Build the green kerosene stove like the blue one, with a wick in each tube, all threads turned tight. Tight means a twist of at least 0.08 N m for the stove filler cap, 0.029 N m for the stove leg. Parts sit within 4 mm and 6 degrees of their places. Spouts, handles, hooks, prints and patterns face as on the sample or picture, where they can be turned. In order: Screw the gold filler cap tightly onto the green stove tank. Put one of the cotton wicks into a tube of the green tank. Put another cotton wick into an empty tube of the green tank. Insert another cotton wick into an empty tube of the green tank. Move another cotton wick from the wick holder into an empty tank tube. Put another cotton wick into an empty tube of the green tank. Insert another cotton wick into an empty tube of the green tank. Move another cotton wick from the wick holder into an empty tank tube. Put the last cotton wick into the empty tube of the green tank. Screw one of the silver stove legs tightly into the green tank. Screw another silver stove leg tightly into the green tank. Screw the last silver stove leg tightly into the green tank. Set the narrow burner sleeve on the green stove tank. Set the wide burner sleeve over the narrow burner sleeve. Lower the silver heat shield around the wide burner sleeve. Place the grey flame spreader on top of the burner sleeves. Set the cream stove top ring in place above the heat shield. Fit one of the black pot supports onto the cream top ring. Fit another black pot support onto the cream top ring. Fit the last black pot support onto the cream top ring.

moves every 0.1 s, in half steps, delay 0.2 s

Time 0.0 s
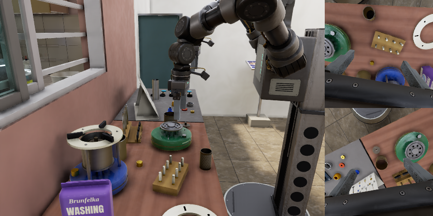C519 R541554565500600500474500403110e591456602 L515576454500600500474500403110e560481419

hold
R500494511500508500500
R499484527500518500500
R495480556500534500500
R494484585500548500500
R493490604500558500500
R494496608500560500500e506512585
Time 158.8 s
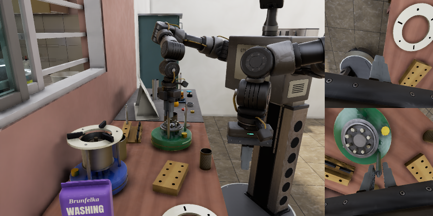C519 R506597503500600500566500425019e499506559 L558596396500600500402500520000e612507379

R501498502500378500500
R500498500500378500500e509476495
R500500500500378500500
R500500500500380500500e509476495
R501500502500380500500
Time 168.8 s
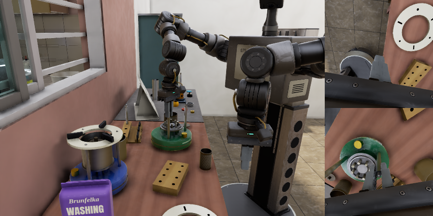C519 R506597503500600500430500428012e503496556 L557596396500600500402500520000e612507379

R501500502500622500500
R501500502498622501500e492518507
R503500501500624500500
R503500501500622500500
R503500501500622500500
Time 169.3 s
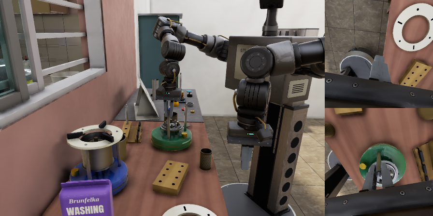C519 R505597503500600500405500531012e501501558 L557596396500600500402500520000e612507379

R503500501500622500500e495514503
R503500501500622500500e500496500
R503500501500622500500
R503500501500622500500e500500500
R503500501500622500500e503492498
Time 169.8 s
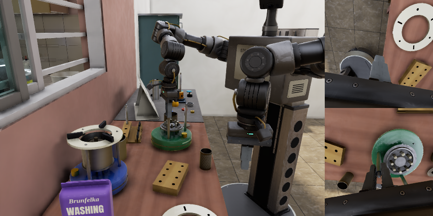C519 R505597503500600500485500599012e499505559 L557596396500600500402500520000e612507379

R502500499500624500500
R502500499500622500500e500500500
R502500499500622500500e502496499
R502500499500622500500
R502500499500624500500e500498500
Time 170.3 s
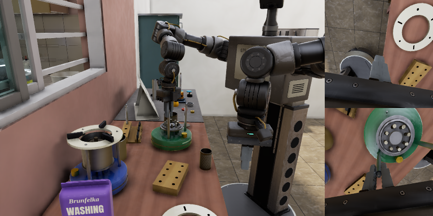C519 R505597503500600500582500557012e499505559 L557596396500600500402500520000e612507379

R502500499500624500500
R502500499500624500500e498506501
R502500499500622500500
R502500499500590500500
R502500499500544500500
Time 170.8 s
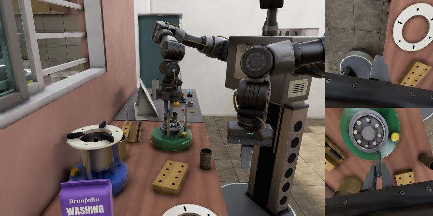C519 R506597503500600500587500451012e499506559 L558596396500600500402500520000e612507379

hold
hold
R500500500500500500507
hold
hold
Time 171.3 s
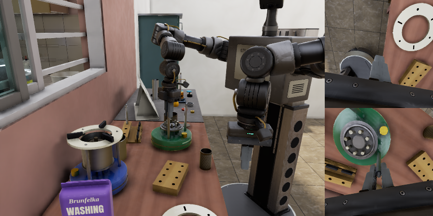C519 R506597503500600500561500420012e499508559 L557596396500600500402500520000e612507379

hold
hold
R500500500500468500500
R500498500500420500500e505482497
R500498500500388500500
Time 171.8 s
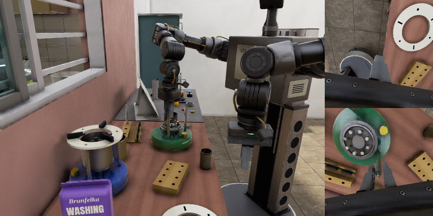C519 R506597503500600500562500422019e498508559 L558596396500600500402500520000e612507379

R500498500500380500500
R503500501500378500500e507480496
R500500500500378500500
R500500500500378500500e510476494
R500500500500378500500
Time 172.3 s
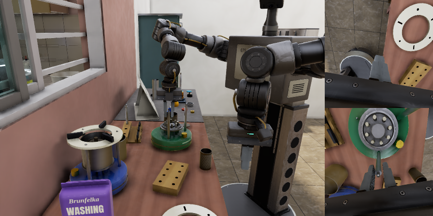C519 R506597503500600500599500511019e500503558 L558596396500600500402500520000e612507379

R500498500500376500500
R500500500500378500500e511476491
R501500502500378500500
R501500502500378500500
R500498500500378500500
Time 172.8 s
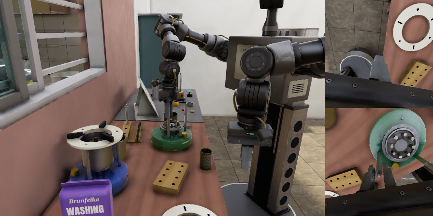C519 R506597503500600500535500594019e502498557 L557596396500600500402500520000e612507379

R500500500500378500500e514476489
R500500500500378500500
R500500500500376500500e503494498
R500498500500378500500
R498500501500378500500e496504505
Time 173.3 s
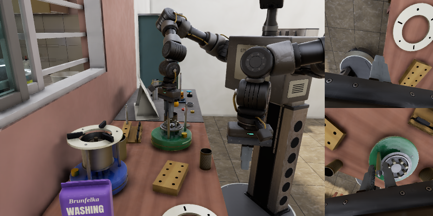C519 R506597503500600500432500573019e506492554 L558596396500600500402500520000e612507379

R500500500500378500500
R500500500500378500500e498502504
R500498500500378500500
R501500502500378500500e498502504
R500500500500378500500e497504502
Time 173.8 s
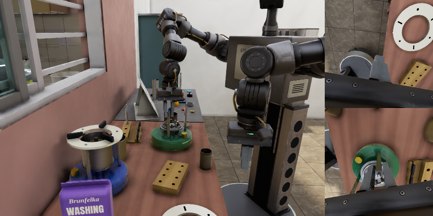C519 R506597503500600500404500472019e506492554 L558596396500600500402500520000e612507379

R500500500500378500500
R500500500500378500500
R503500501500378500491
R501500502500408500500
R500500500500456500500
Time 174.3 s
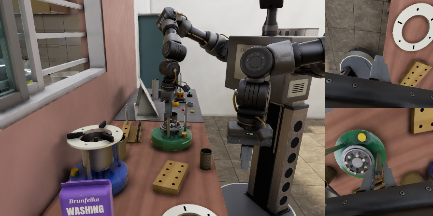C519 R506597503500600500483500401019e506491554 L557596396500600500402500520000e612507379

hold
hold
R500500500500532500500
R500500500500580500500
R500500500500612500500e489516509
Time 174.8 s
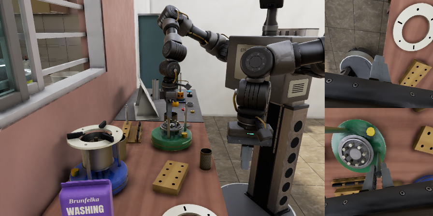C519 R506597503500600500511500401012e507489553 L558596396500600500402500520000e612507379

R500500500500622500500
R500500500500622500500
R500500500499622498500
R501500502499622498500e488520512
R501500502500622500500
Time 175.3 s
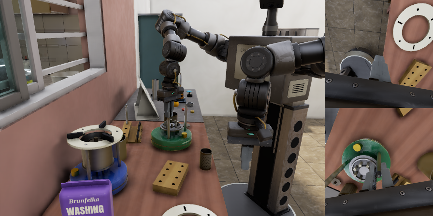C519 R506597502500600501422500438012e505494555 L558596396500600500402500520000e612507379

R501500502500622500500
R501500502500622500500
R501500502500622500500
R503500501500624500500e491520505
R503500501500622500500
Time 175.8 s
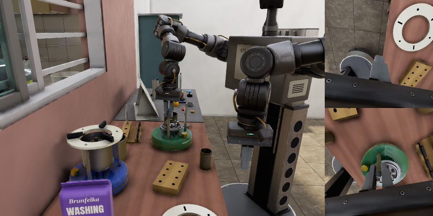C519 R505597502500600500409500542012e502500557 L557596396500600500402500520000e612507379

R503500501500622500500
R503500501498622501500e492518507
R504500500498622501500e498504504
R504500500500622500500e502496499
R504500500499622498500
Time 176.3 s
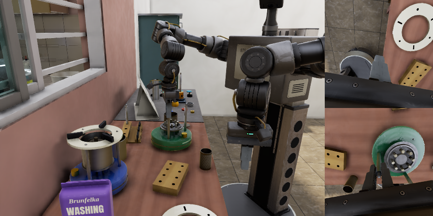C519 R505597503500600500498500600012e499505559 L557596396500600500402500520000e612507379

R504500500499622498500e500500500
R503500498499624498500e502496499
R503500498500622500500
R503500498500622500500e500500500
R503500498499622498500e500498500
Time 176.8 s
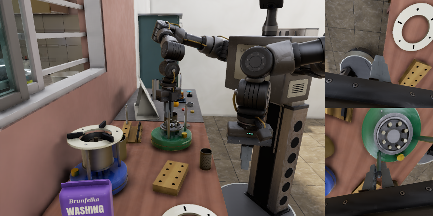C519 R505597503500600500589500546012e499505559 L558596396500600500402500520000e612507379

R503500498499622498500
R501500497500622500500e497508502
R501500497500622500500e502494499
R501498497498590501500
R501498497498542501500
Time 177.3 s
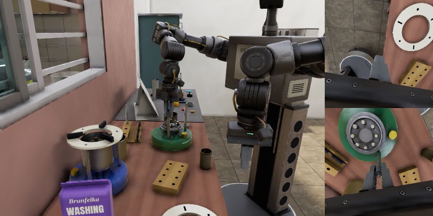C519 R506597503500600501581500441012e499506559 L557596396500600500402500520000e612507379

hold
hold
R499498498500500500507
hold
hold
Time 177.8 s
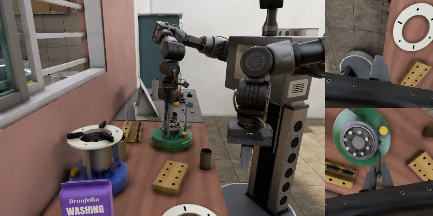C519 R506597503500600500559500420012e499506559 L558596396500600500402500520000e612507379

R500500500
hold
R501500502500468500500
R501500502500420500500e504484500
R500500500500388500500
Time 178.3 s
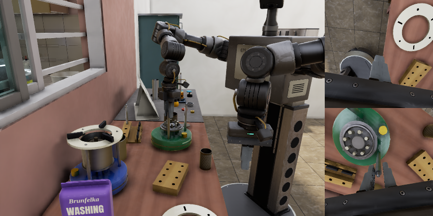C519 R506597502500600500561500421019e499506559 L558596396500600500402500520000e612507379

R500500500500378500500
R500500500500376500500e509476495
R500500500500378500500
R500498500500378500500
R501500502500376500500e512476493
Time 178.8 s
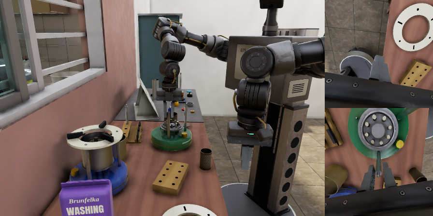C519 R506597503500600500600500510019e501501558 L558596396500600500402500520000e612507379

R500498500500376500500
R500498500500378500500
R500498500500378500500e511478491
R501500502500376500500
R500500500500378500500
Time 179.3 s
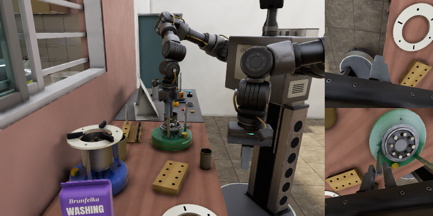C519 R506597502500600500535500594019e504496556 L558596396500600500402500520000e612507379

R500500500500376500500e503496498
R500500500500376500500
R500500500500378500500e498502504
R500500500500378500500
R500500500500378500500e498502504
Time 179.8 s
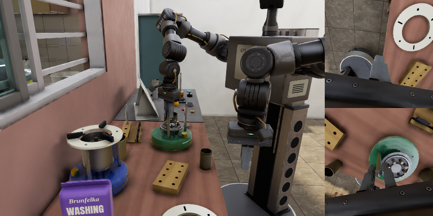C519 R506597503500600501431500573019e506492554 L558596396500600500402500520000e612507379

R500500500500376500500
R500500500500376500500e499500503
R501498502500376500500e498502504
R501498502500376500500
R500500500500378500500e498500501
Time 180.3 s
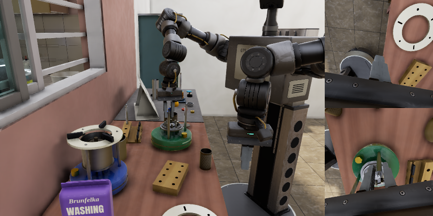C519 R506597502500600500404500471019e506492554 L558596396500600500402500520000e612507379

R500500500500378500500
R500500500500376500500
R500500500500378500491
R501500502502408499500
R501500502502456499500
